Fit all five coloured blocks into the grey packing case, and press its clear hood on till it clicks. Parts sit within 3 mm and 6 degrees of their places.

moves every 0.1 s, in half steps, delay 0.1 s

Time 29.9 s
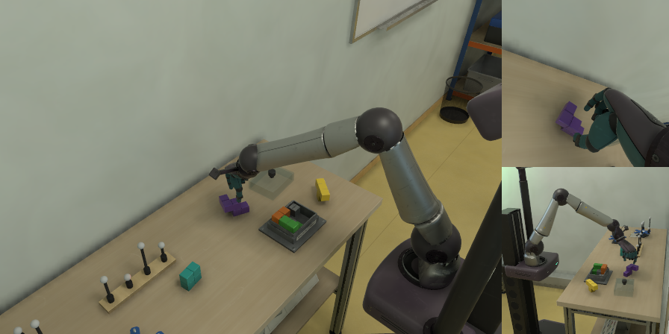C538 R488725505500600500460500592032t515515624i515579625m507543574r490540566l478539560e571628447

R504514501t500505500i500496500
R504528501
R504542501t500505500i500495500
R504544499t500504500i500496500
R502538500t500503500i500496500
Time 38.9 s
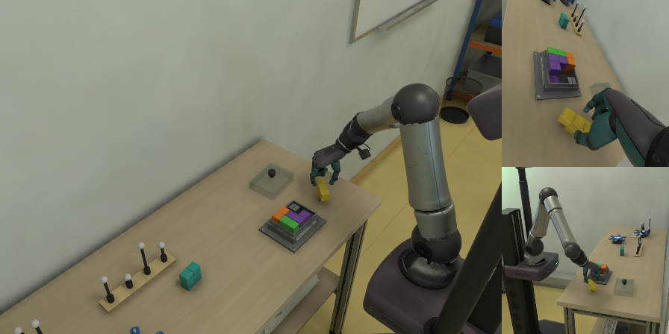C538 R560731522501600499401500487024t515520624i515574625m506543574r490540566l479539560e594623463

R504516499t500504500i500496500
R502508498t500504500i500496500
Rt500504500i500496500
Rt500504500i500496500
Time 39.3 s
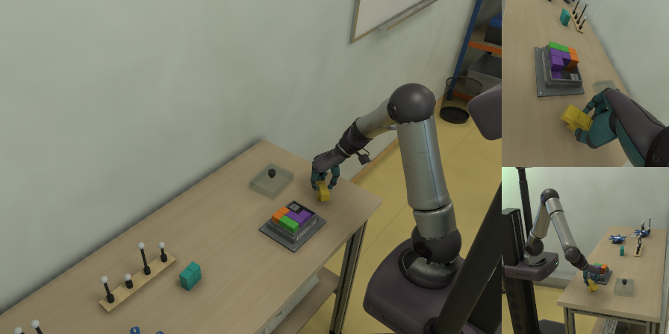C538 R561735522501600499401500487017t515524624i515570625m506543574r490540566l479539560e593624465

Rt500504500i500496500
Rt500504500i500496500
Rt500502499i500498499
Rt501508498i501492498m500500499r500500498l500501498
Rt501514496i502486496m500500497r500500497l501500497
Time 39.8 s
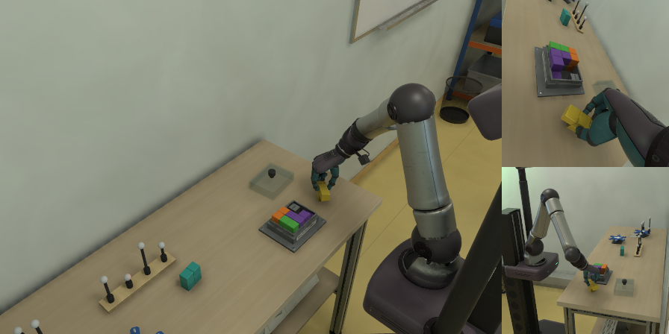C538 R560735522500600499401500487013t515528625i515567626m506543574r490540566l479539560e593624465

Rt501516495i502484495l501500497
R502496500t501517495i502484495m500500497r500500497l501501497
R502492500m500500497r500500497l501501497
R500478500m500500497
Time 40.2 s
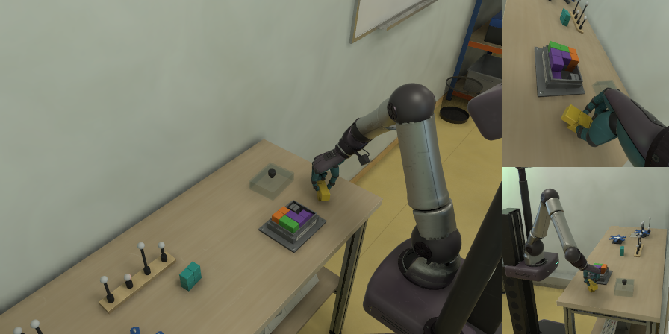C538 R560735522501600499401500487011t515529624i515566625m506544571r490540563l479539556e593624465

R500460498m500500497r500500497l500500498
R496436493500494502500
R488414482500486502500m500500497r500501497l500500498
R474406462500468500500
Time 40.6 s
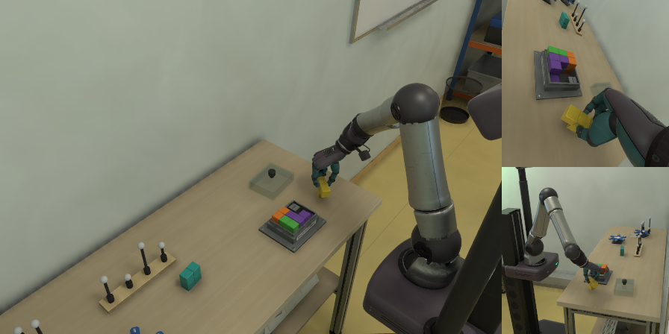C538 R560729522500600500401500487011t515529624i515565625m506544567r490540559l479540554e595622462

R453414440500448500500m500500497l500501498
R437436421500432500500
R429464408500422500500m500501498r500501499e484500483
R431486410500424500500
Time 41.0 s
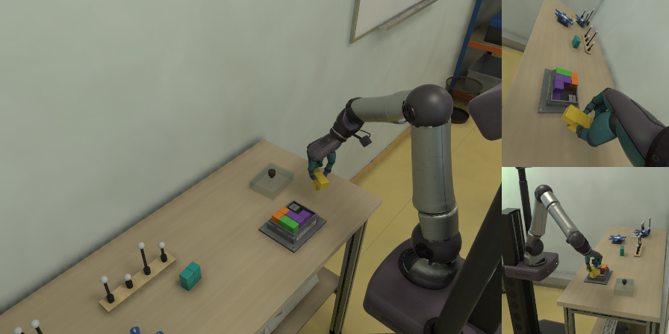C538 R555717516500600500405500468011t515529624i515565625m506544564r490541557l479541552e598619455

R439502420500434500500
R455508440498450500500r499501499l500501500
R471512459498466500500
R485510476498480500500
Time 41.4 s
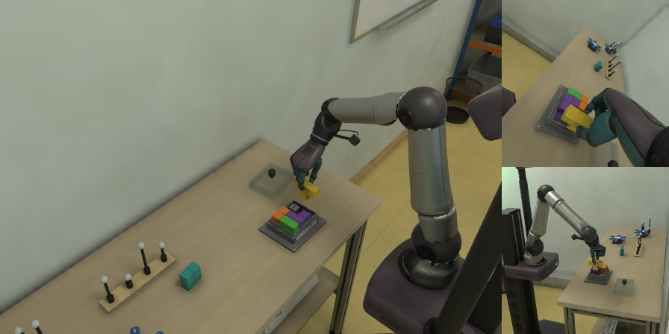C538 R543715501500600500428500431011t515529624i515565625m506545563r490542556l478541551e594620454

hold
hold
hold
hold
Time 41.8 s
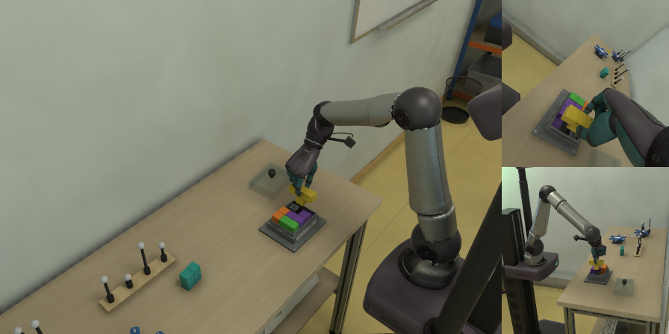C538 R541716498500600500434500424011t515529624i515565625m506545563r490542556l478542551e592620455

R504504501
R505510503500502500500
R505516503
R502520502
R502524500
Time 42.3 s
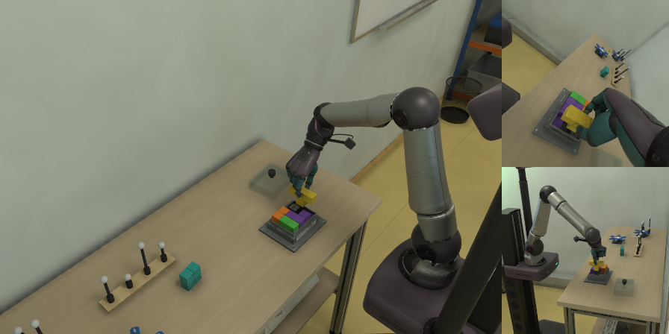C538 R541718498500600500434500425011t515529624i515565625m506545563r490542556l478542551e592621456

R502530500
R502536500
R502542500
R504544497
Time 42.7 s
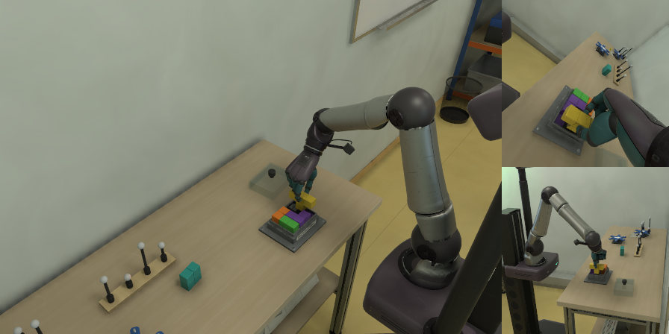C538 R541723498500600499434500425011t515529624i515565625m506545563r490542556l478542551e590622458

R504544499
R502538500
R502532500
R502524500
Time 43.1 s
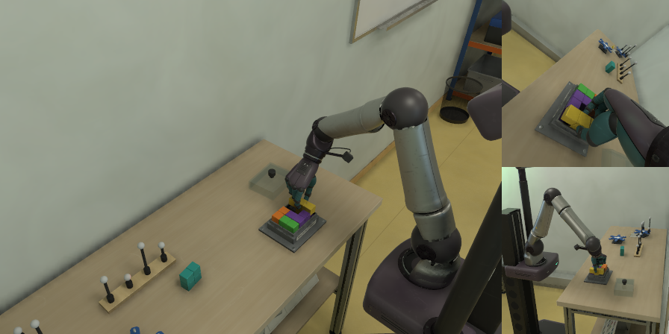C538 R541730498500600499434500425011t515529624i515565625m506545563r490542556l478542551e588624461

R502516500
hold
hold
hold
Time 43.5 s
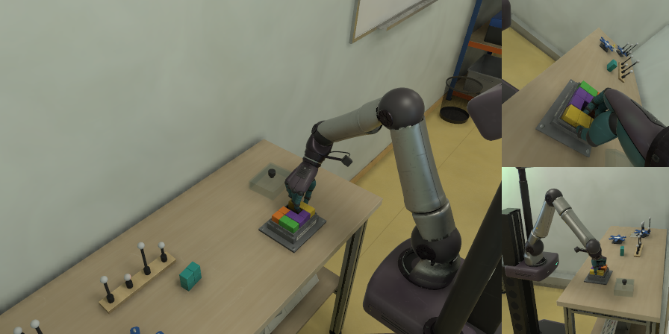C538 R541733498500600499434500425011t515529624i515565625m506545563r490542556l478542551e586625462

Rt502512497i502488497r500501500
R502498500t500504499i500496499r500501500
R502496500t500499500i500501500r500499500
R502492500t500497500i500503500r500499500
R502474498t500495500i500505500
R497456495500502500500t500486500i500513500m500499505r500498503l501498502
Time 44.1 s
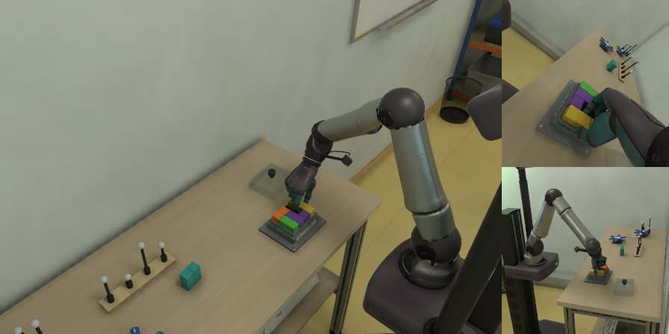C538 R541732498500600499434500425015t515526624i515568625m506545563r490542556l478542551e587625462

R475444476502516500500t500488500i500510500m500498507r500499506l500499503
R444442456502530500500t500492500m500498508r500499505l501498505
R410456428500546500500m500500506e521476433
R388472410500558502500m500501504r500500502l500500502
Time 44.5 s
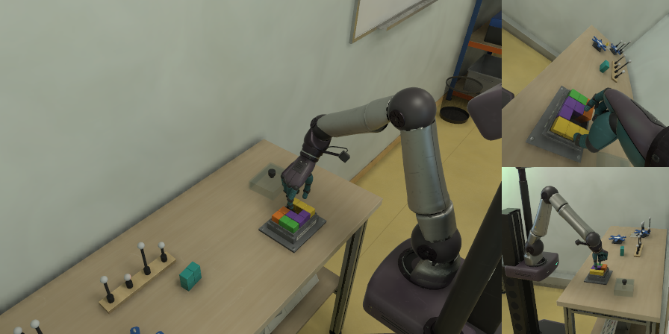C538 R537725495501600500429500430031t515515624i515579625m506543569r490540561l478540554e590622457

R374486401500566502500m500501503r500500502l500500502
R369494398500570502500r500500502
R369496396500570502500r500500502l500500502
R369498394500570502500r500500502
